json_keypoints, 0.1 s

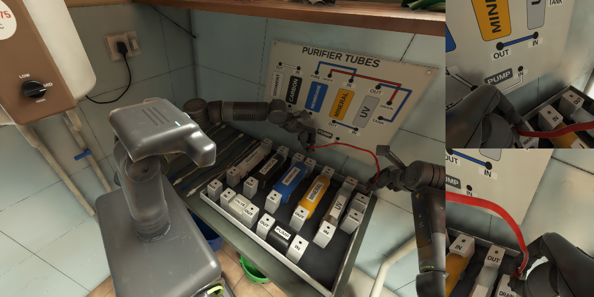R 665 -184 1050, -4 31 -95, 99 13 0, 5, tips 15 34 124, 25 53 126, 6 56 125, -10 43 56, -22 41 51. L 659 44 1045, 0 -53 -85, -100 4 -2, 0, tips 3 -47 120, 20 -35 118, 7 -45 62, -11 -44 55, -22 -42 50. Base. Camera 28 -249 1569, 43 63 -65, 82 -57 0
{"right": {"points": [670.7, -221.0, 1164.0, 652.9, -185.9, 1049.9, 677.9, -182.6, 1049.8], "thumb": [15.1, 34.4, 124.0], "index": [24.7, 53.5, 125.7], "middle": [5.7, 55.8, 125.5], "ring": [-9.8, 43.4, 55.7], "little": [-22.0, 41.3, 51.0]}, "left": {"points": [658.7, 106.9, 1147.0, 648.8, 44.0, 1044.8, 668.8, 43.3, 1045.3], "thumb": [3.3, -46.6, 119.8], "index": [19.7, -35.4, 117.9], "middle": [6.7, -45.2, 62.0], "ring": [-10.6, -43.6, 55.5], "little": [-21.8, -42.4, 50.2]}, "base": [0.0, 0.0, 0.000]}

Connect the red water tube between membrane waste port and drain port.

{"right": {"points": [659.5, -216.3, 1197.8, 643.8, -181.5, 1083.6, 663.6, -178.7, 1083.5], "thumb": [17.6, 52.3, 117.4], "index": [21.8, 44.0, 121.9], "middle": [5.9, 47.6, 121.2], "ring": [-9.9, 43.6, 55.5], "little": [-21.7, 41.3, 51.0]}, "left": {"points": [630.1, 122.0, 1158.0, 620.0, 57.3, 1057.0, 640.0, 56.6, 1057.4], "thumb": [15.8, -52.4, 118.6], "index": [19.1, -40.1, 120.1], "middle": [6.6, -45.1, 62.1], "ring": [-10.1, -43.5, 55.1], "little": [-22.0, -42.6, 49.9]}}
